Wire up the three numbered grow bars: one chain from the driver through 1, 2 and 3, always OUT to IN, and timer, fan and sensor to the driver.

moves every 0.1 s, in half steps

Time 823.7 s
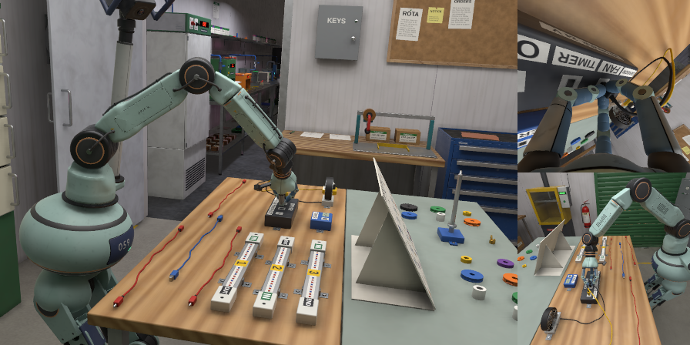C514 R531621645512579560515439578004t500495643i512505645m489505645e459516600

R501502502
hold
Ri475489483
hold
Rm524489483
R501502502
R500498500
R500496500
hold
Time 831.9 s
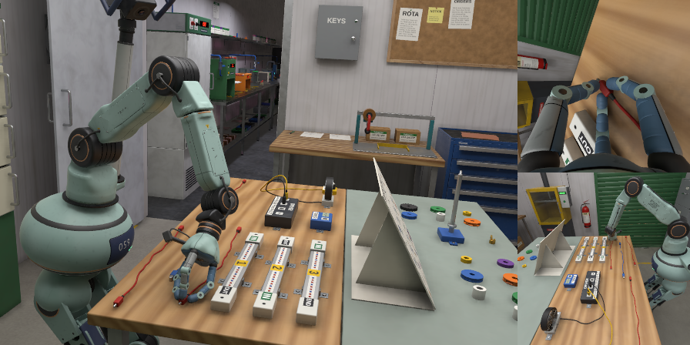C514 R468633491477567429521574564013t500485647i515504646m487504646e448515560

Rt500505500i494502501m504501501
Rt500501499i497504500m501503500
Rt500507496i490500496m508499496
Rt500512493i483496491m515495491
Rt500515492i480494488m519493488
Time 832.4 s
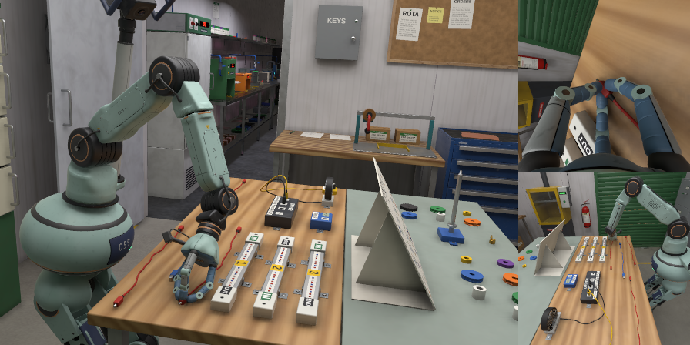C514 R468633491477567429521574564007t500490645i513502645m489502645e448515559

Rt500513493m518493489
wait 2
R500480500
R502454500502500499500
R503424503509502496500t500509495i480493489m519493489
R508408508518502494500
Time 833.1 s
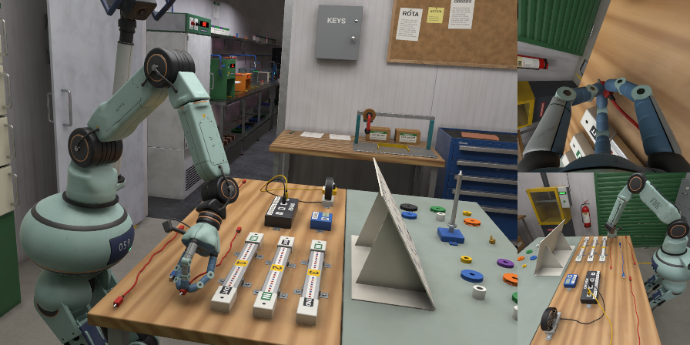C514 R468623491477569431522572566005t500492644i513503645m489503645e443508562

R527408523525502492500
R548418540528504488500
R570442560532504487500
R582468571536504486500
R587486574541504485500t500508496i480493488m520493488
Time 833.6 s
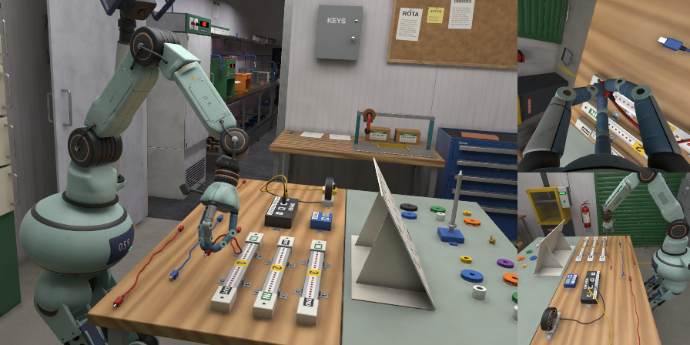C514 R482605504484587453531549581005t500492644i513503646m489503645e434497570

R587496574541504483500
R587500574543504482500
R585502576543504482500t500507496i479494487
R587504576546504480500
R587504576546504480500
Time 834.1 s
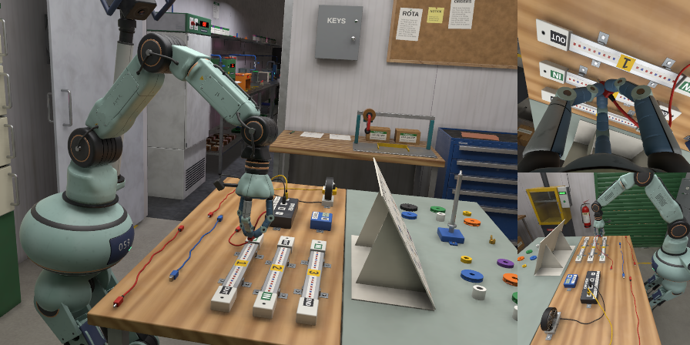C514 R506605526499600491538509592005t500492644i512503646m489503645e440502569

R585504574545504482500
R587504576545504482500t500507497m521494488
R585504576543504482500
R585506576541504483500
R586508578539504485500
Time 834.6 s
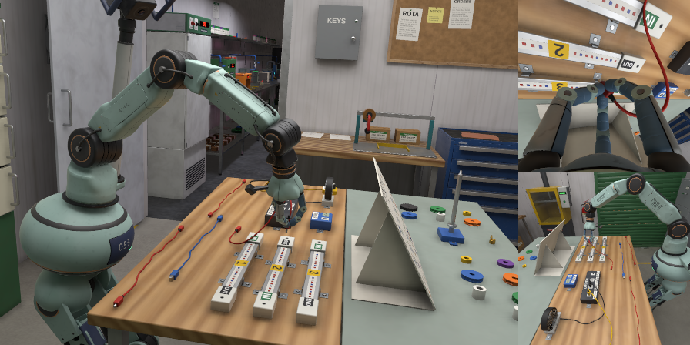C514 R530605547515594529539467586005t500493645i512503646m489504645e449512565

R585510576537504484500
R581516575532502487500
R576524570528502488500
R559536555521502491500
R542548541515502495500t500506497i478495487m521494487
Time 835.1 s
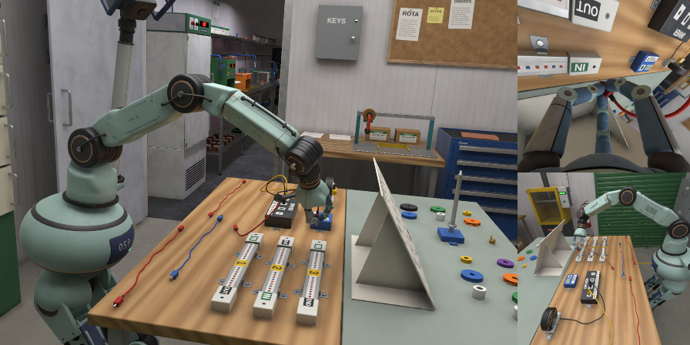C514 R551609566526581552535442573005t500493645i512503646m489504645e460527565

R522550522509502498500
R506542508
R500524502t500505497
hold
Ri478495487
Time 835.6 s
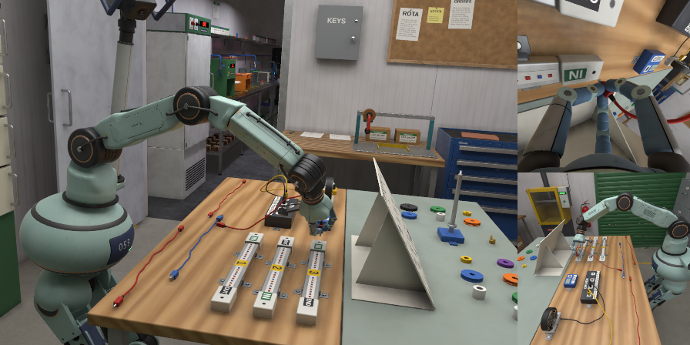C514 R553617569527579555535439571005t500493645i512503646m489504645e463533565

hold
Rm521495487
hold
R500502500t500505498i478496487
R500510502
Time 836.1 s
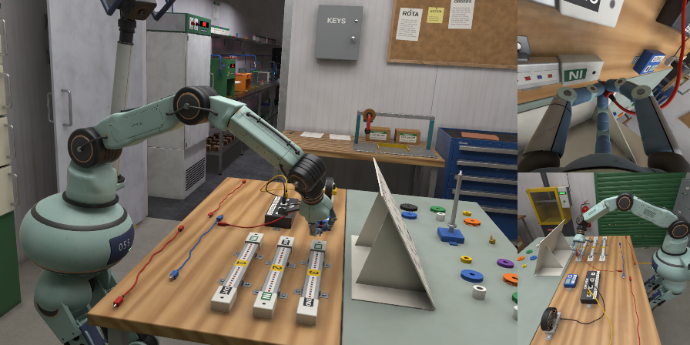C514 R553617569527579555536439571005t500493644i512503646m489504645e463533565

R497516503498502501500m522495487
R498518501
R500516500t500504498i477495487
R500514500498500500500
R500510500
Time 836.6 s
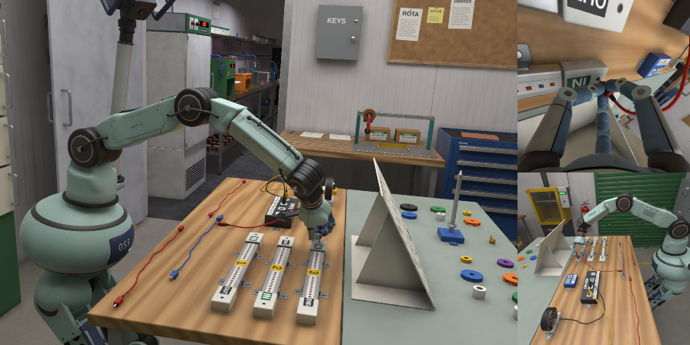C514 R553621570527580553536440571005t500493645i513504646m490504645e464534565

R500508500
R500508500
R500508500i477495486m522494486
Rt500503498
hold
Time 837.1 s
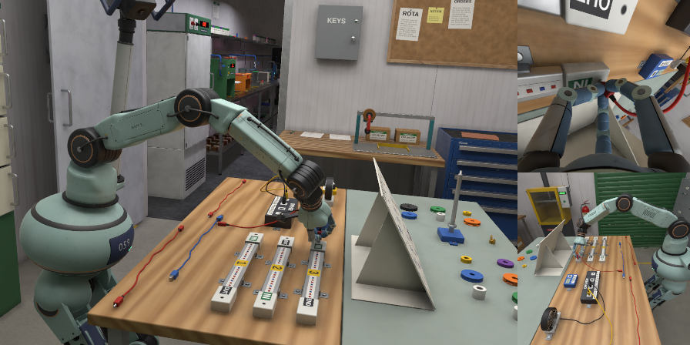C514 R553622569528580553536440571005t500493644i512504646m490505645e464535565

hold
R500518502t500507497i471492480m528490480
R500532502t500508496i469491478m529489478
R500528500i470491479m529490479
Ri470491480
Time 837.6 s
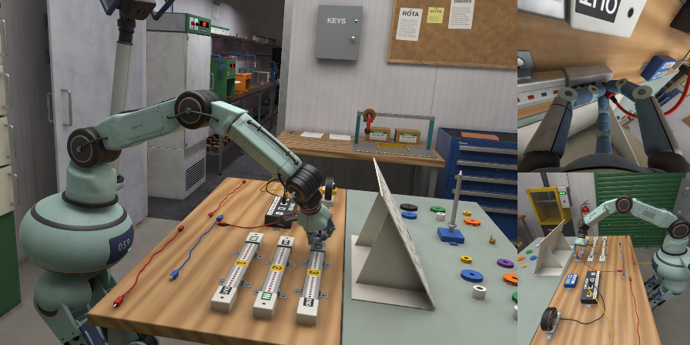C514 R553625569528580553536440571004t500495643i512505645m490506645e464536565

R501510502t500513491i475487483m524486483
R501504502
R501504502t500512492
Ri474488482m524487483
Rm524488483
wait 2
R500500500
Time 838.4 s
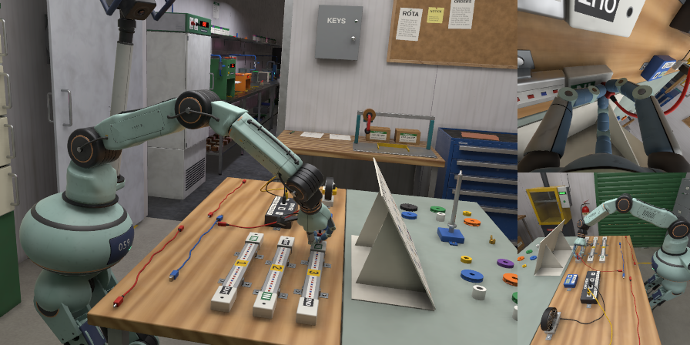C514 R553624569528580553536440571003t500495643i513504645m490505645e464536565

R500498500
R500498500
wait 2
Ri473490483m525489483
Rt500509494i479492488m519491488
R500500500t500503498i493497496m507497496
R500504500t500499500i501500500m499500500
Rt500497500i503502500m497502500
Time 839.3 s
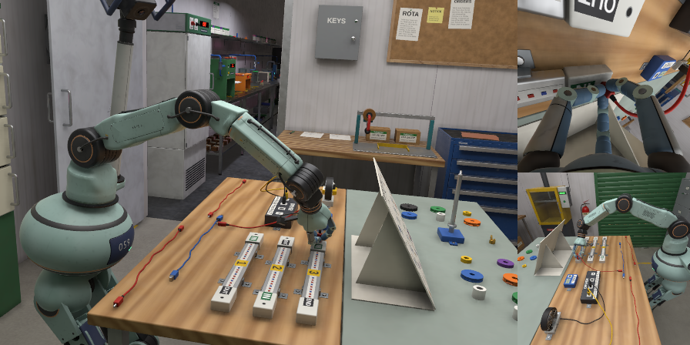C514 R553624569527580553536440572006t500494643i514505646m488505645e464536565

Rt500495500i504502500m496502500
Rt500486502i507506500m493505500
Rt500487503m494505501
Ri502504501m496504501
R497496495t500491504
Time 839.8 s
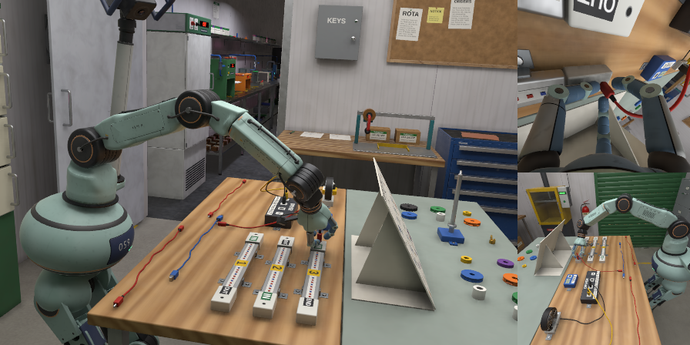C514 R553624569527580553536440572024t500484644i520511646m481510646e464536565

R492482484t500490504
R484460472500502502500t500490503
R473436465496506509500t500496501
R464418469491512519500t500501500
R457408498487520530500t500503499
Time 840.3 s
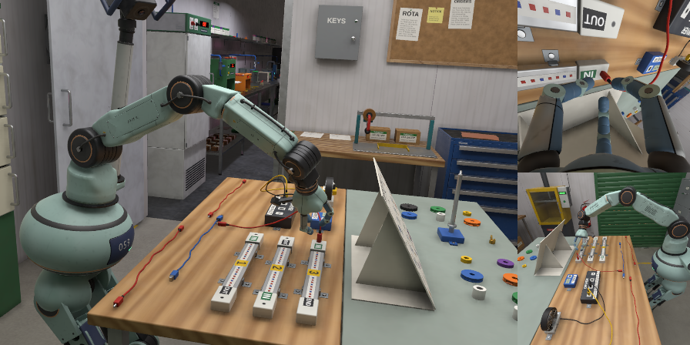C514 R546609562523585548547447571029t500476647i519511647m481511646e459526564

R453410532482528539500
R448424555480530542500
R443446565477530544500t500501500
R441468568477532546500
R443484567479532546500
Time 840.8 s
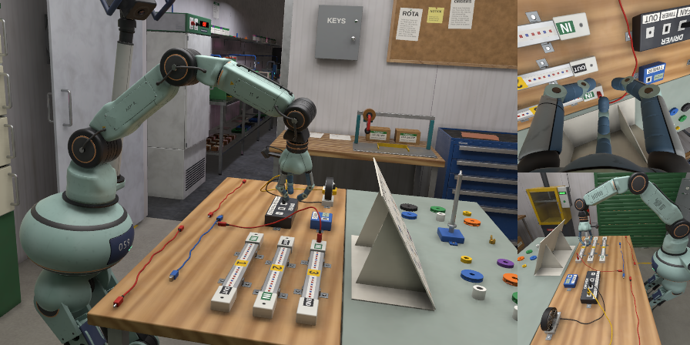C514 R532594575501596528577481561028t500478647i519511647m481511646e451509578

R443494567479532546500
R443500567479532546500
R443502567479530546500
R441504564479530546500
R441512566479532546500
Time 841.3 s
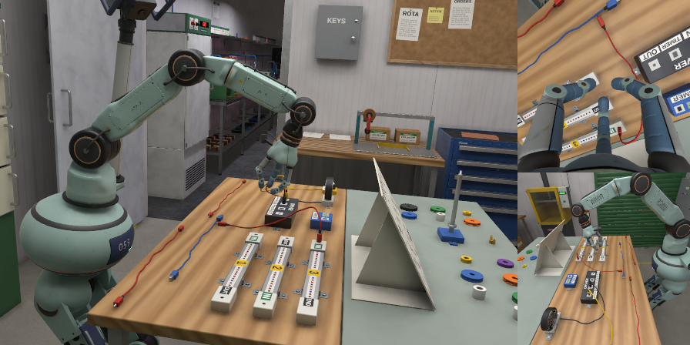C514 R513594593463592512590531531028t500478647i519511647m481511646e454510589

R441524564479532544500
R444542561479532544500
R448562555480530542500
R451580548482528541500
R456588539483526535500
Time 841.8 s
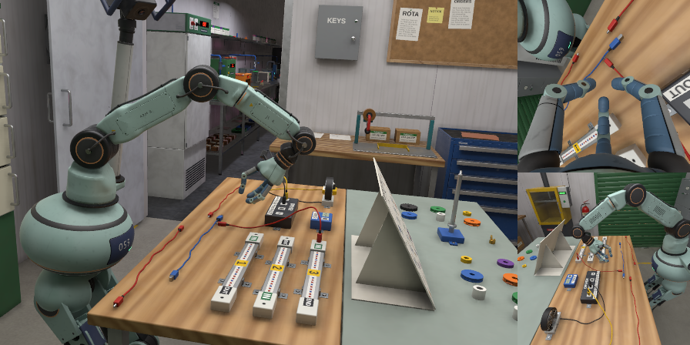C514 R498609608433574511574567497028t500478647i519511647m481511646e462521597

R461582526488520526500
R466572514494512515500
R471556508499504506500
R479538503
R489520502500500500500
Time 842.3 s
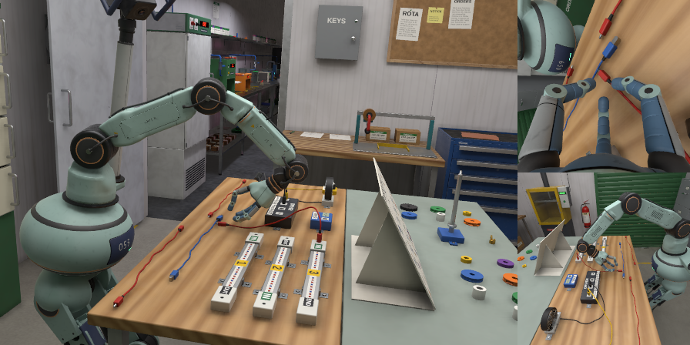C514 R490624611427567513566574489028t500478647i519511647m481511646e467530598

hold
hold
hold
R489510502
R479520501
R475524502
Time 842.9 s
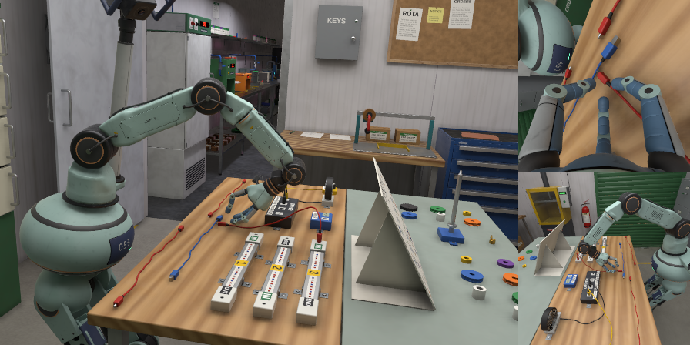C514 R488627612427567513566574489028t500478647i519511647m481511646e467530598

R472524504
R474524504
R481520504
R485516503
R487512501m499502501
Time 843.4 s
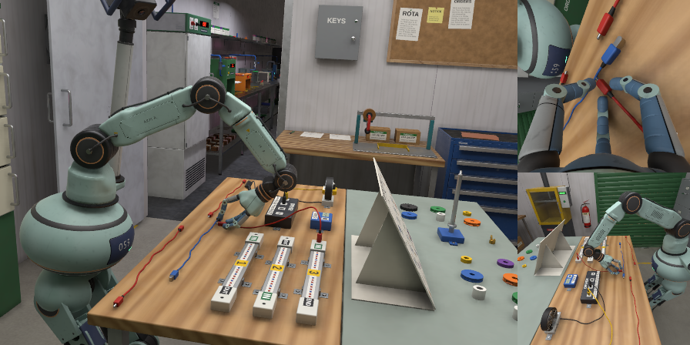C514 R482632613427567513566574489025t500478647i518507646m482508645e467529599

R491510502t500505500i496501501m502501502
Rm502502502
Rt500505500m503502502
Rt500505500i496502501m504502501
R496506499t500505500i496502501m504502501
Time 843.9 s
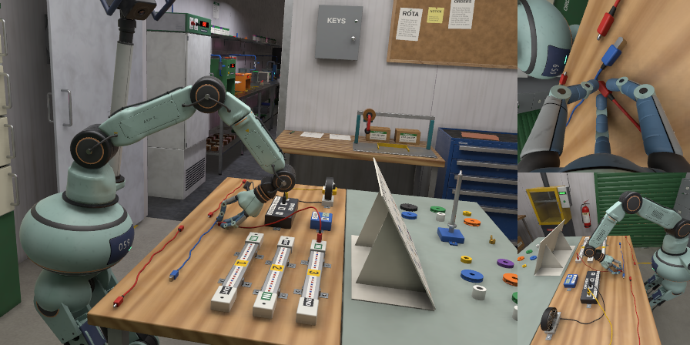C514 R482633613427567513566574489015t500484647i514504645m485504646e467529599

Rt500505500i496502501m504502501
Rt500505500i500504501m500504501
Rt500503498i496502499m504502499
Rt500508496i489498495m511498495
Rt500513492i482494490m517494490
Rt500514492i481493489m519493489
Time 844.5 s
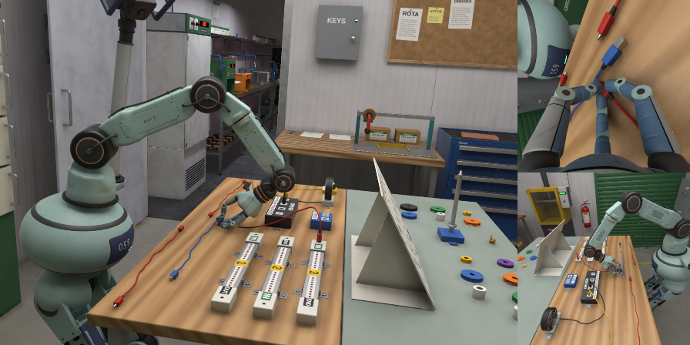C514 R481633613427567513566574489007t500490646i512503645m488503645e467529599

Rt500513493
R500504500
Rt500512494
Rm518494490
R500500500
R500478500500498498500
R500450500503496495500
R503422497509488481500t500508495i481493489m519493489
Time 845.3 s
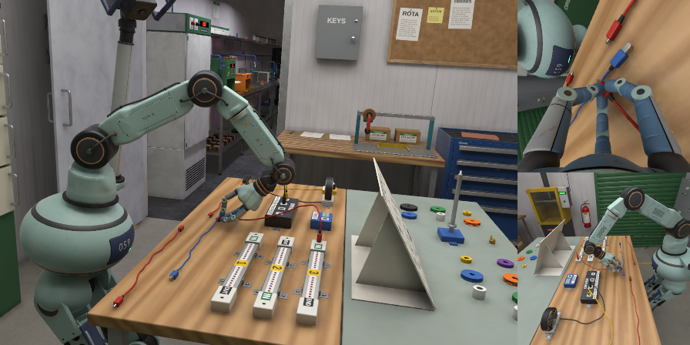C514 R481626613429569512569572492005t500493645i512503645m488504645e465524599

R508408494514478466500
R518410484518472459500
R531426473520470458500
R544448461521470456500
R550468454521470454500t500507496i480493488m520493488
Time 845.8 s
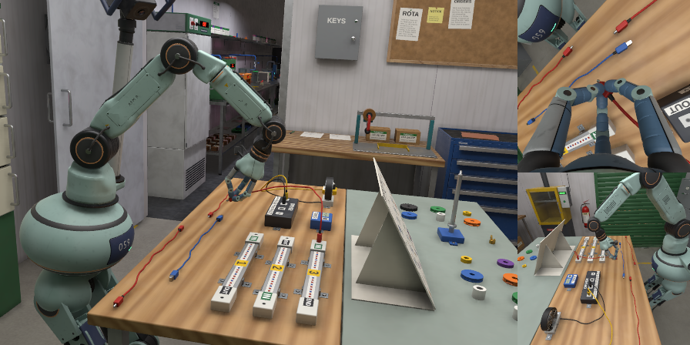C514 R490607606459590512589538524005t500493644i512503645m488503645e446502596

R552482453519470453500
R552488455519470453500
R550494456519470455500
R552498453519470455500
R552500453521470456500t500506497i479494488m520494488
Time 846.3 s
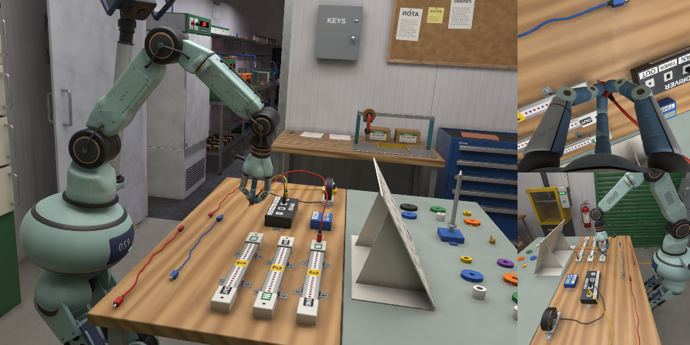C514 R504605595491597522587497550005t500493644i512503645m488503645e438496589

R552502453521470454500
R550504452519472455500m521494488
R552506453519474457500
R557510450518474459500
R560516448516474461500
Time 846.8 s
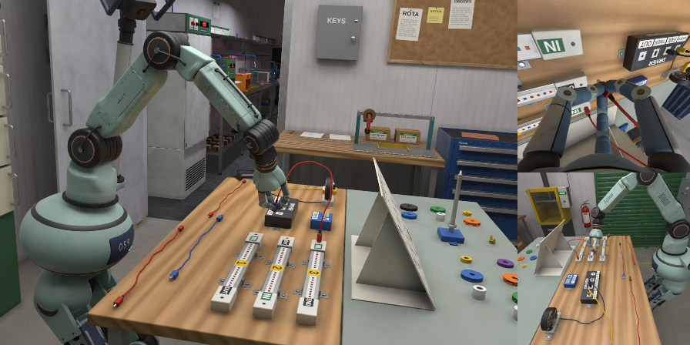C514 R521606581523587544558452566005t500493644i511504645m488504645e440499578

R555530451515478464500i479494487
R542542461513484472500
R526546477506490483500
R510542492i478495487m521495487
R502524500t500505497
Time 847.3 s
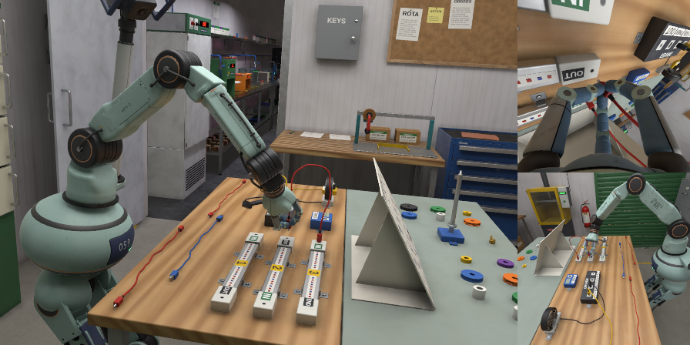C514 R530616574532579552541439567005t500493644i511504645m488504645e449511569

Ri479495488m521495488
Rt500505498
hold
hold
hold
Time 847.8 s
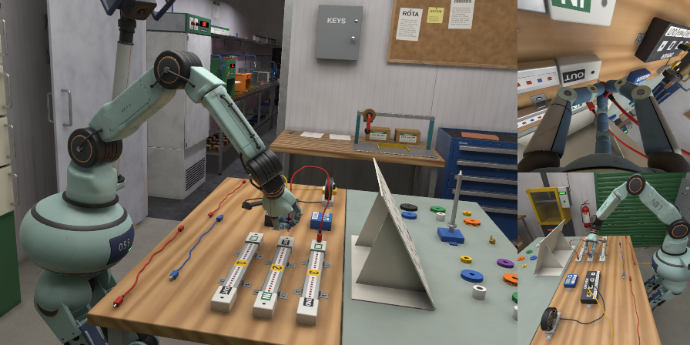C514 R530617574532579552541439567005t500493645i511504645m488504645e450511569

R500510502501500502500
R500518502501498504500i478496488
R500522502501498504500m521496488
R500518500t500504498
R500514500i478495487
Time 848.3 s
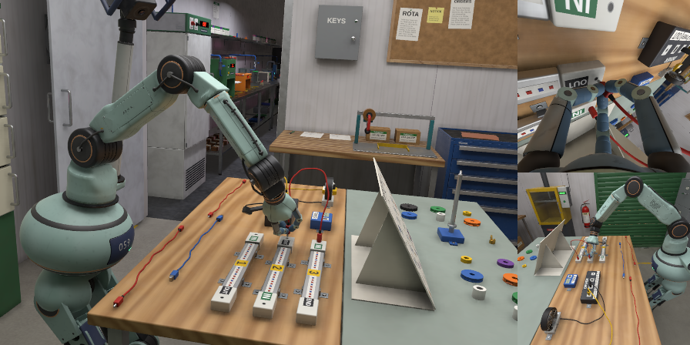C514 R530621574530579553542439567005t500493644i511504645m488504645e452514568

R500510500m522495487
R500508500
R500508500
hold
Rt500503498
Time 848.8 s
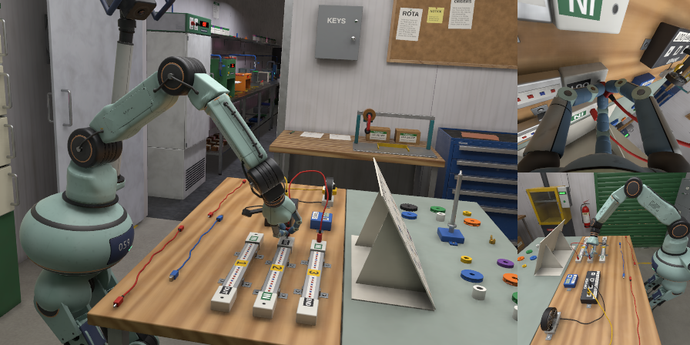C514 R529622574530579553542439567005t500493644i511505645m488505645e452515568

Rt500502499
hold
hold
Ri477495486
R501508502t500505497i473492481m527492482
R501520502t500508496i470491478m529491479
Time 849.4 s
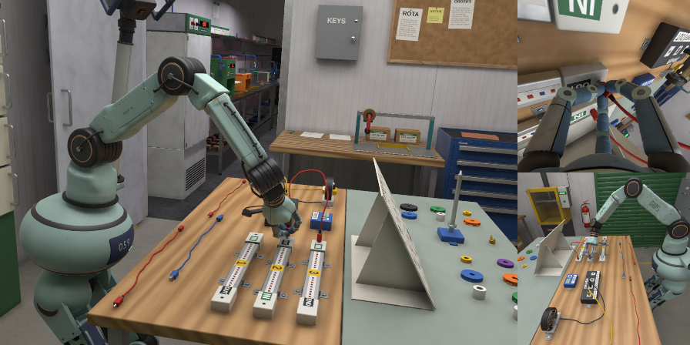C514 R529623574530579553542439567005t500493644i511504645m488505645e452515568

R500528500i470490478m530490478
R500526500i471491480m529491480
R501514502t500513491i476488483m524488483
R501508502i476487483
R501504504t500512492
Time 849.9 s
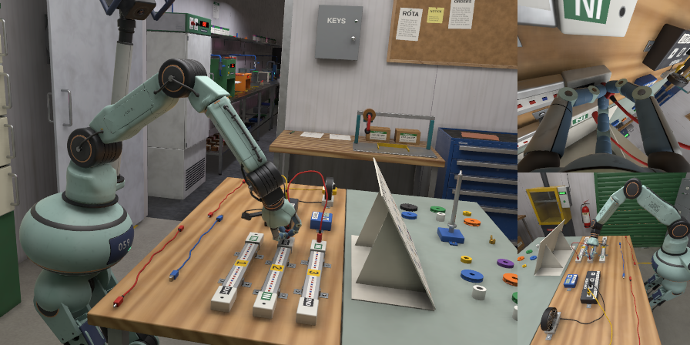C514 R529624574530579553542439567003t500496642i511505645m489505645e453516567

R501504504t500511493
R501504502i475488483
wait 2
R500500502
R500496502
R500496500
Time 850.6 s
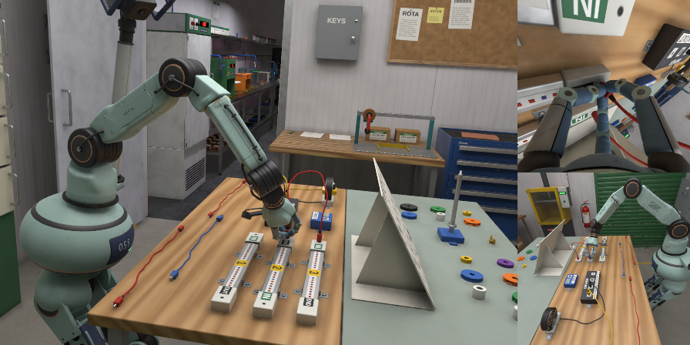C514 R529624574530579553542439567004t500495643i511504645m488504645e453516567

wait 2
R500500500t500506496i487495493m514495493
R500502500t500501500i499500500m501500500
Rt500498500i502501500m498501500
Rt500496500i503502500m497502500
R500502502t500489501i506504500m493504500
Rt500485502i507506500m492506500
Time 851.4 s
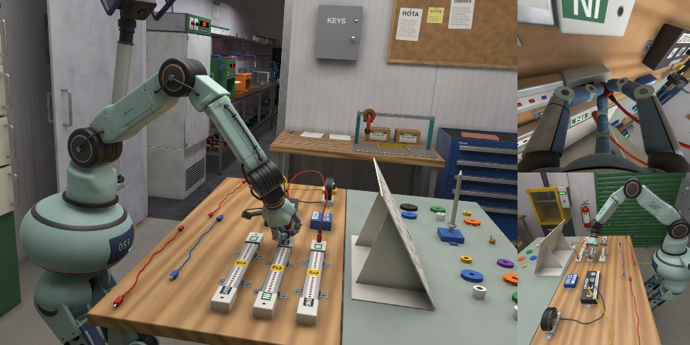C514 R529624574530579553542439567013t500490643i515506646m485506645e453516567

Rt500489503i504505501m496505501
R499496496t500494502m499503501
R492480484t500494503
R482462473501502502500t500494502
R472448464504510509500t500498501
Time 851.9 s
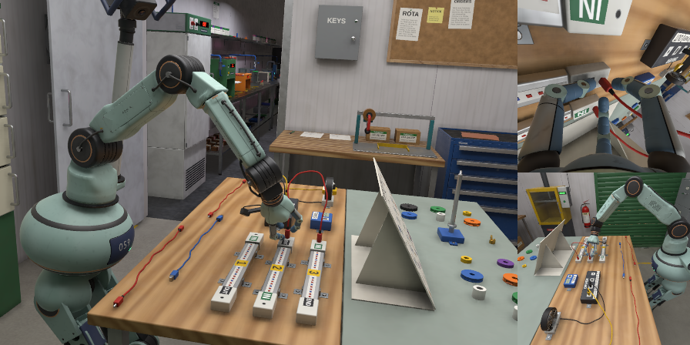C514 R527620571530579553543439567029t500477647i519511647m481511646e450513567

R463444466508522518500
R459450492512530528500t500501500
R457462516515536532500
R458474531516540537500
R461484534516540537500
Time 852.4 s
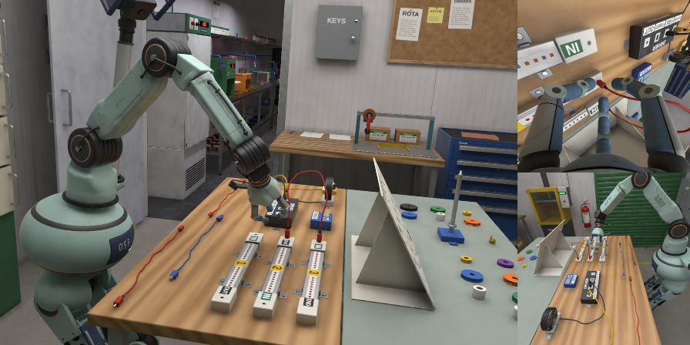C514 R516608571525580554574448543029t500477647i519511647m481511646e441503569

R463490532516542535500
R464494530516540535500
R464496530516540537500
R466496529516540537500
R466498529516542535500
